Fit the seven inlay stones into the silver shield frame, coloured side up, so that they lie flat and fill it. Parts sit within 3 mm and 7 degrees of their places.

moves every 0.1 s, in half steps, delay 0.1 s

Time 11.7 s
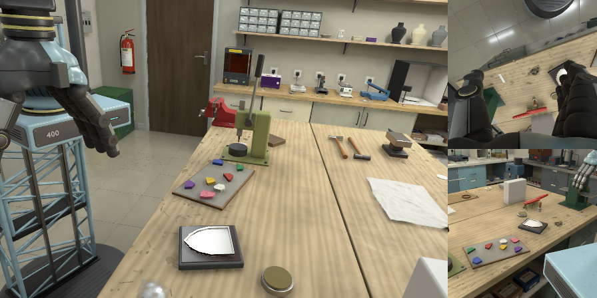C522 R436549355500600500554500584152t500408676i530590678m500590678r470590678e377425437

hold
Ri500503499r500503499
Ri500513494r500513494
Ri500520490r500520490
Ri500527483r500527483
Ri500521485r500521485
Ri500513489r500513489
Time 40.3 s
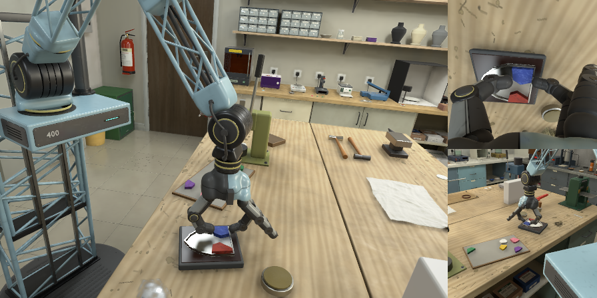C522 R508615398500600500599500514035t500470658i530620662m500528660r470624658e439457422

Ri500504496
Rr500502498
hold
R500494500t500501500
R498484501r500503497
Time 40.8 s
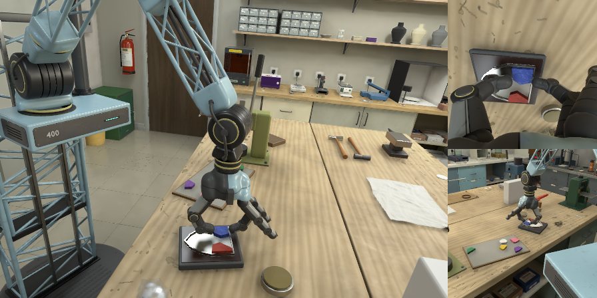C522 R508615398500600500599500514035t500469658i530624657m500528660r470622659e439457422

R498470510
R500458524
R501454547500502500500
R500458574
R498470593
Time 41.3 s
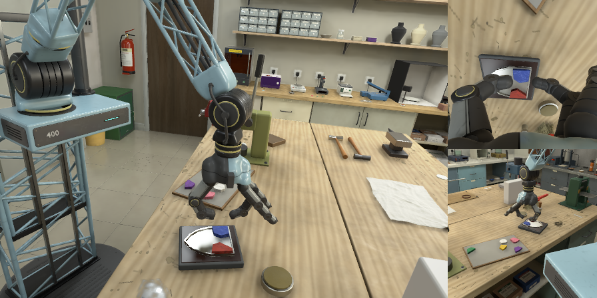C522 R507606404500600500599500513035t500470658i530625657m500528660r470622659e435452427

R498482602
R499492603500502500500
R499496603
R499500603
R498502605
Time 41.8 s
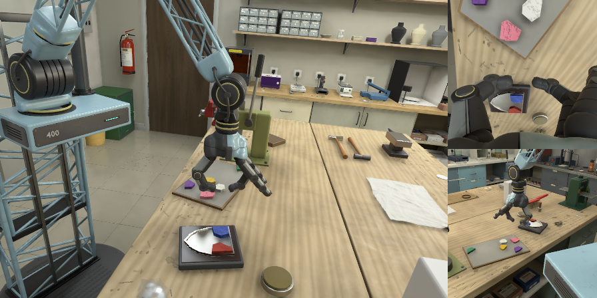C522 R507603430500600499599500512035t500470658i530625657m500528660r470622659e435445441

R498510602503502500500
R498516602
R499526588
R499536569
R498538541500502500500
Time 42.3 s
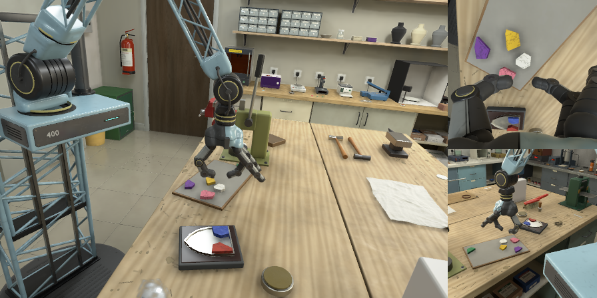C522 R506607455500600500599500511035t500470658i530625657m500528660r470622659e439444453

R498532520
R499520508
R500510503
R500504500
hold
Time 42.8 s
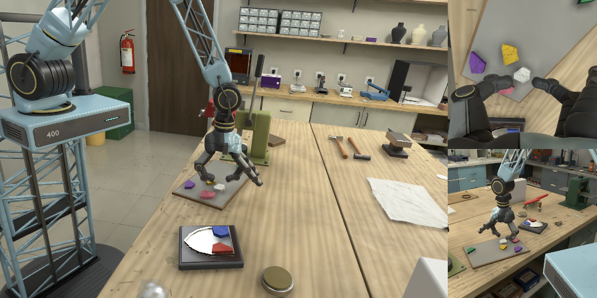C522 R506613459500600500599500510035t500470658i530625657m500528660r470622659e444447456

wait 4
R499508498
R499518498
R499524498
R500520500
R500514500
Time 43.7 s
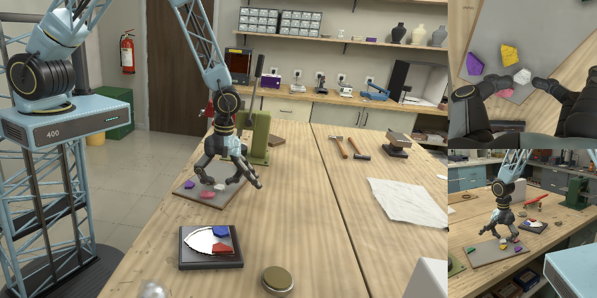C522 R506616459500600500599500510035t500470658i530625657m500528660r470622659e446449456

R500510500
hold
hold
Rt500501501m500498500r500503497
Rt500504501m500495500
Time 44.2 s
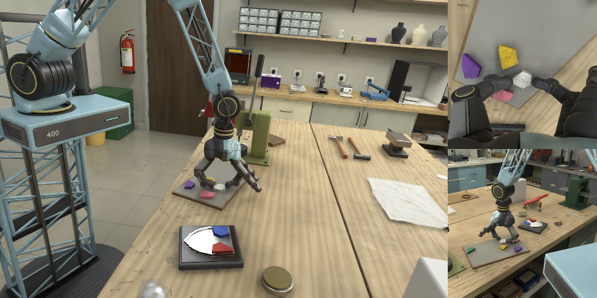C522 R506618459500600500599500510035t500470658i530625657m500528660r470622659e448450456

Rt500505500m500495500
Rm500495500r500503497
Rt500499499m500499499
Rt500500499i500496504m500496498r500501499
Ri500494505r500499501
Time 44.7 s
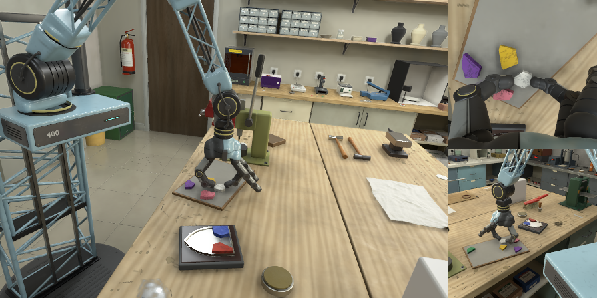C522 R506618459500600500599500510028t500473658i530625657m500524660r470621660e448450456

Rt500502499i500493506r500498502
Ri500494505r500498501
Ri500494505r500498501
Rr500498501
Ri500498501r500494504
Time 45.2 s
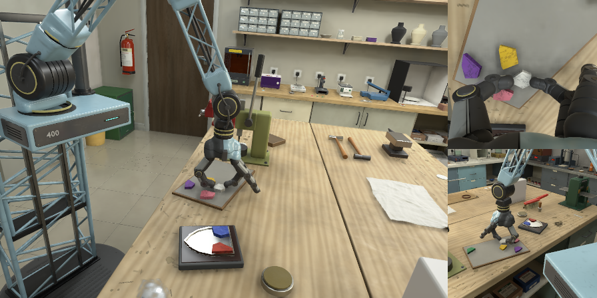C522 R506618459500600500599500510028t500472658i530615665m500524660r470617663e448450456

R500494500
R499484498
R498468491500502500500i500497502r500498502
R499456480500504500500
R499448462500506500500
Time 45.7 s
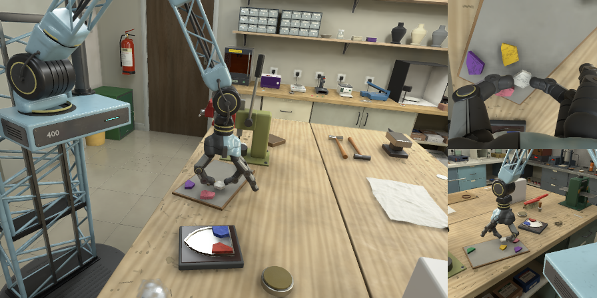C522 R506614458500600500600500510028t500472658i530613667m500524660r470612667e445448456

R496450437500506500500
R494458419500506500500
R493470409501506502500r500501499
R493482406501508502500
R493490403500508500500
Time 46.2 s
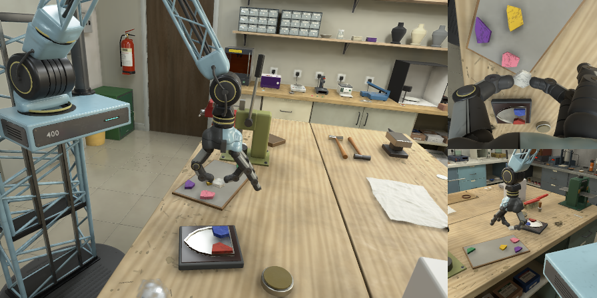C522 R505603440500600501600500504028t500472658i530611668m500524660r470611668e436443449

R492496402498506501500r500499500
R493498403498506501500
R493500403498506501500
R493500403499508498500
R492504404499508498500
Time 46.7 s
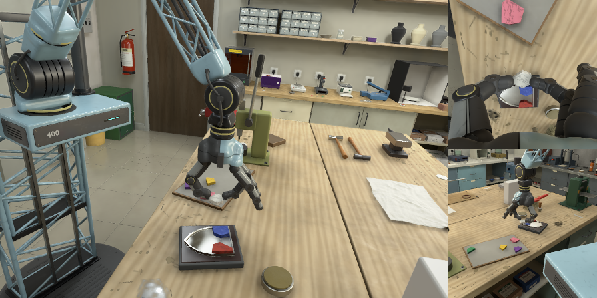C522 R503603415499600500600501499028t500472658i530611668m500524660r470610668e433445438

R492508404500506500500e491520447
R492518414500506500500
R494528429500506500500
R497530453497506500500
R498528476497506500500
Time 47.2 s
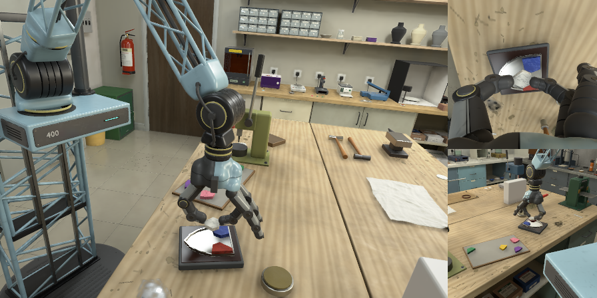C522 R502607394499600501600501493028t500472658i530611668m500524660r470610668e432450425

R499518493499506498500
R499510498
hold
hold
hold
R500500500
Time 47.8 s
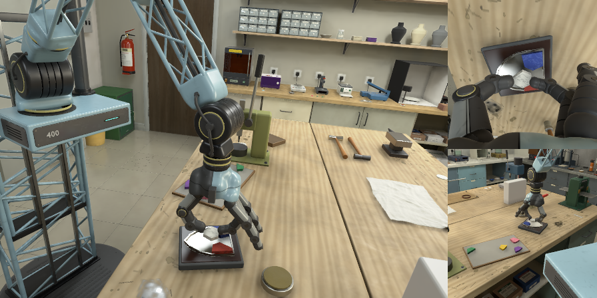C522 R502610392500600500599500489028t500472658i530611668m500524660r470610668e434453423

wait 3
R500504500500498500500
R500508500500496500500
R500512500500496500500
R500510500
R500512500
R501512502
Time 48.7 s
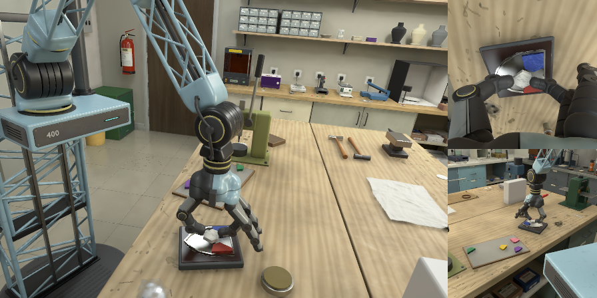C522 R502612392500600500600500492028t500472658i530611668m500524660r470610668e435454422

R503512500
R504508499
R503504500
Rm500498500
Rt500501500m500499500
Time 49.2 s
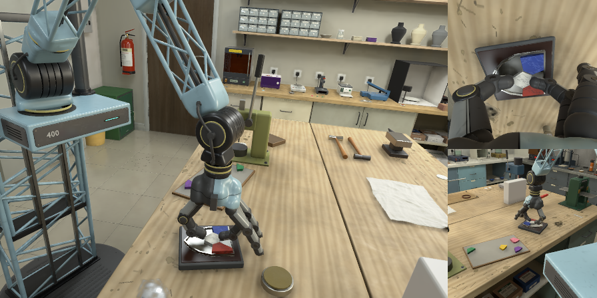C522 R502615392500600500600500492028t500472658i530611668m500524660r470610668e437456422

R500500500t500499500m500501500
hold
Rt500498500m500501500
Ri500506496m500503500r500506496
Rt500499500i500510493r500510493
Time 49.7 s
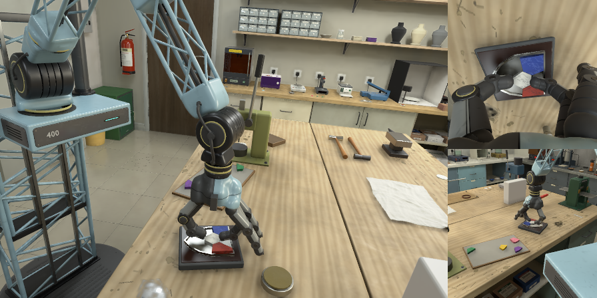C522 R503615392500600500600500492030t500471658i530611668m500524660r470610668e437456422

Ri500510492r500510493
Ri500507494r500508494
Ri500504496r500505496
hold
Rr500501499
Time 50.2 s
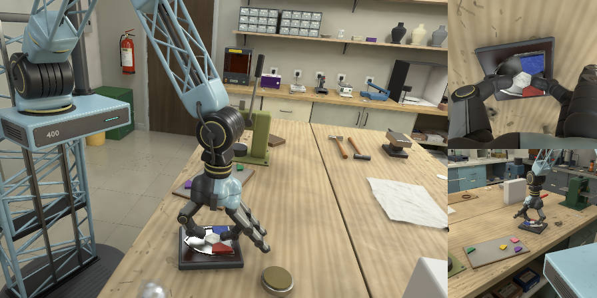C522 R503615392500600500600500492033t500470658i530620661m500527660r470624658e437456422

Rt500501500i500503497r500501499
hold
R500494500i500505495m500499500
R498484501t500502499i500504496m500497499r500497502
R498470510500502500500t500501500i500506494m500498500r500500499
R493458522500504500500i500506495m500498499r500501500
R488454544501506502500t500502499i500503497m500498499r500497503
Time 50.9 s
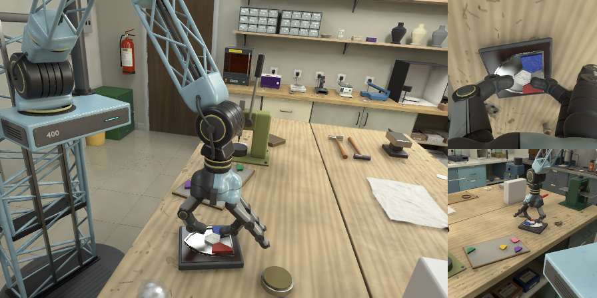C522 R502611394500600500600500491030t500472658i530618662m500525660r470623658e435454423

R479456568500508500500t500499500i500505495m500499500r500501499
R473468589500510500500t500501500i500501499m500498500r500498502
R471482598500508500500i500503497m500501501r500503498
R471492598501508502500
R471498598501508502500
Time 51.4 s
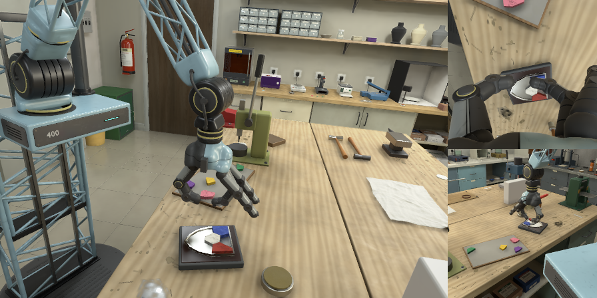C522 R496603413501600500599499484028t500473658i530623658m500524660r470624658e430444435

R471498598501508502500i500501499
R470498600501508502500
R471500598501508502500
R471502598500508500500
R471510598500508500500
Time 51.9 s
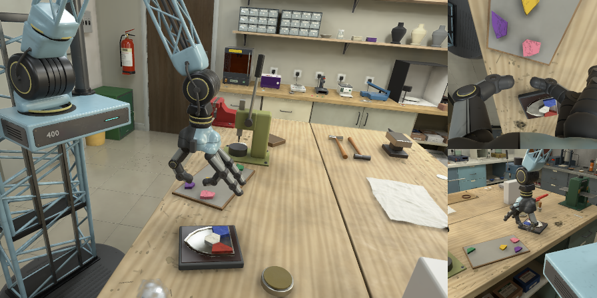C522 R489603438500600500597500477028t500473658i530624657m500525660r470625657e428437450

R471516596502508499500
R475526585503508500500
R479536565501508502500
R487538540501508502500
R494532521500508500500
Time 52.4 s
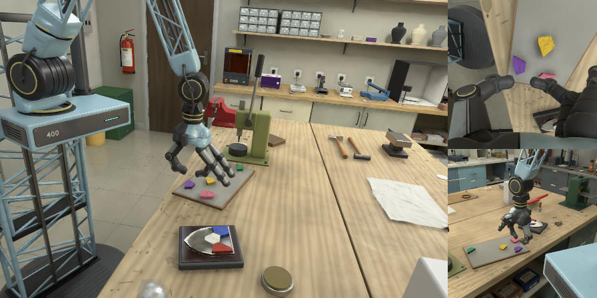C522 R482609458500600500595500469028t500473658i530624657m500525660r470625657e430436461

R495520507
R498512501
hold
hold
hold
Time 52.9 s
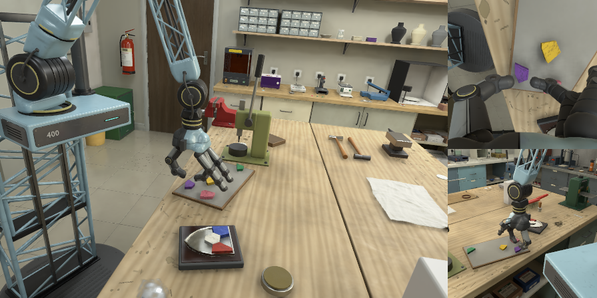C522 R482613460500600500594500467028t500473658i530624657m500525660r470625657e435439463

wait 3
R500508500
R497516500500502500500
R497522500
R497520500
R500516500
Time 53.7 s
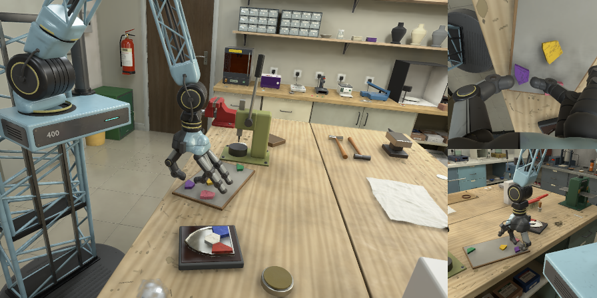C522 R482615460500600500594500466028t500473658i530624657m500525660r470625657e437440463

R500510500
hold
hold
Rt500502500m500498500
Rt500505500m500495500
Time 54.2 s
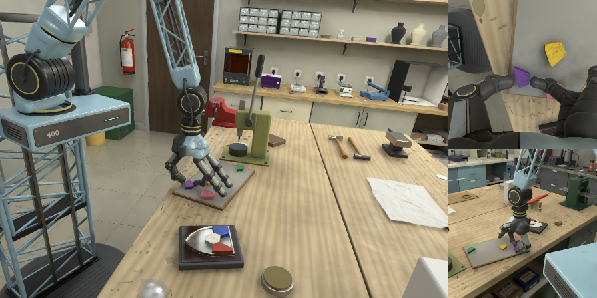C522 R482618460500600500594500466028t500473658i530624657m500525660r470625657e439442463

Rm500495500
Rt500504500m500495500
Rt500499500m500498499
Rt500500499i500497503m500496498r500497503
Ri500495504r500495504
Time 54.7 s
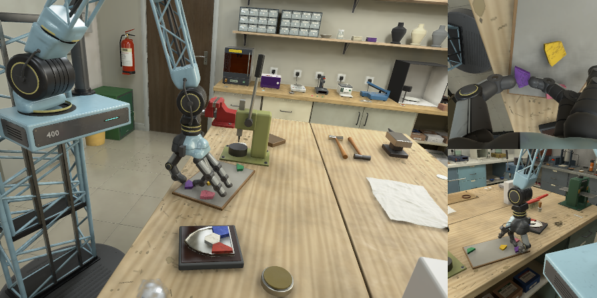C522 R482618460500600500594500466022t500476658i530624657m500521661r470625657e439442463

Rt500502499i500494505r500494505
Ri500493505r500495504
Ri500495504r500493505
Ri500495504
Ri500496503r500495504
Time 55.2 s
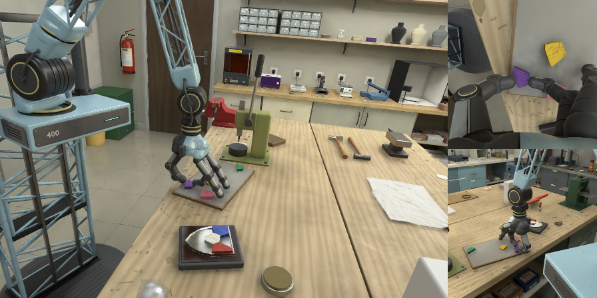C522 R482618460500600500594500466022t500475658i530616664m500521660r470615664e439442463

R502494499i500496503r500496503
R500484497
R501470492500494500500
R503456482500482500500
R509448461501470502500
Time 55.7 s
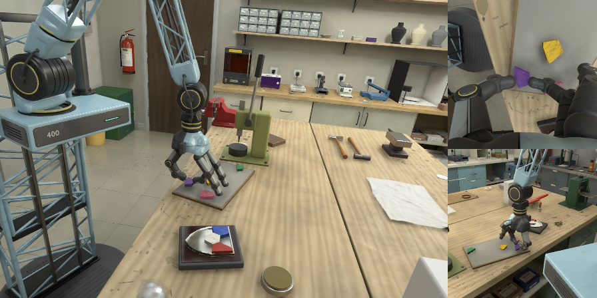C522 R482614459500600500595500469022t500475658i530611667m500521660r470611668e436440462

R512448434501458502500
R517458412501452502500
R521470398500452500500
R523484391500452500500
R523492385500452500500
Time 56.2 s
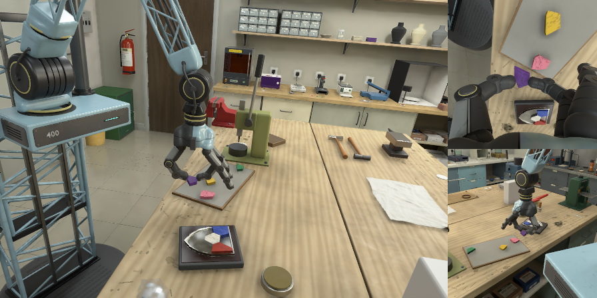C522 R485604443499600500600501502022t500475658i530611667m500521660r470611668e426436450

R523498383500450500500
R523500383500450500500
R523502385500450500500
R523502383499450498500
R522504387499450498500
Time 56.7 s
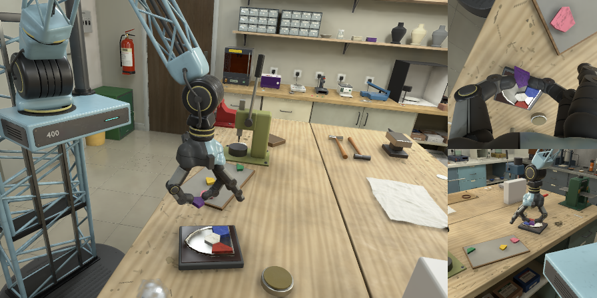C522 R492603411499600501587501548022t500475658i530611667m500521660r470611668e423442429

R521508392500450500500
R518516408500454500500
R516526426499460498500
R508530451499472498500
R505528475499482498500
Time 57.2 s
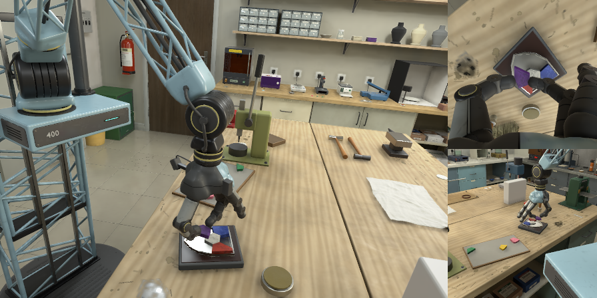C522 R497607387499600501562500579022t500475658i530611667m500521660r470611668e422453411

R502520490
R502510499
R500504500
R498502501500500500500
hold
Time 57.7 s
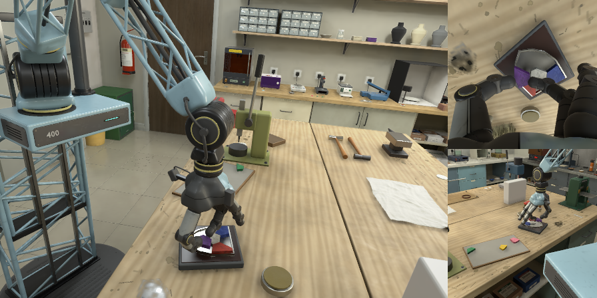C522 R497610385500600500558500582022t500475658i530611667m500521660r470611668e423456407

hold
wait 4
R501502502
R504506502500498500500
R504510502
R501510502
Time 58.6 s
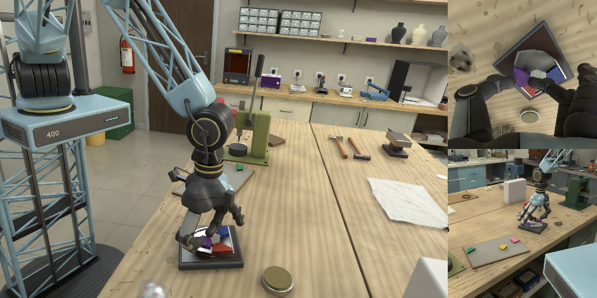C522 R497611385500600500557500582022t500475658i530611667m500521660r470611668e423457407

R500508500
R501506502
hold
R501502502
R500502500
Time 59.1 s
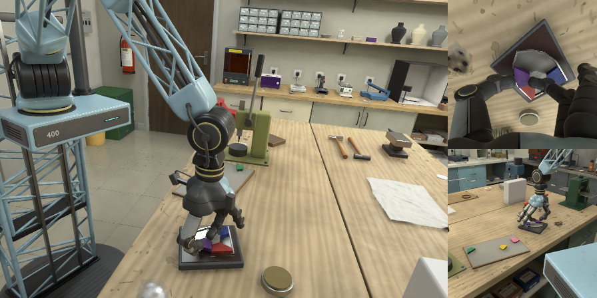C522 R498613385500600500557500582022t500475658i530611667m500521660r470611668e424458406

R500506500
hold
Rm500498499
R500500500t500501500m500499500
Rt500499500m500501500
